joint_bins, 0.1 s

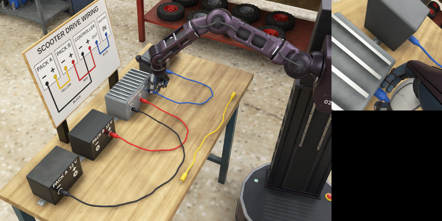R joints 30 115 -94 67 -49 56 -48, 63 -696 45, 42 -17 -89, -88 16 -44, 23, tips 13 21 104, 20 57 105, 5 58 105, -8 35 53, -18 33 47. Torso joints 604. Base. Camera 1221 -303 1072, -70 -21 -68, -28 96 0

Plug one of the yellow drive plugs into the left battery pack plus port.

128 128 129 129 128 128 129 73 128 128 128 128 128 128 128 128 128 128 128 128 128 128 128 128 128 128 128
